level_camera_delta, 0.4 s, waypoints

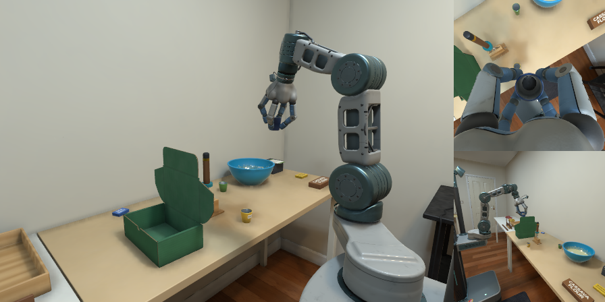R 177 93 998, -11 92 39, 85 29 -44, 41, tips 0 -30 156, 30 0 157, 0 30 157, -30 0 157. Base. Camera 504, 0 20 98, 100 0 0

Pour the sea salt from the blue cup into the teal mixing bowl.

R490505505500501498485t500505498i491500497m498489496r512500495 B461502426
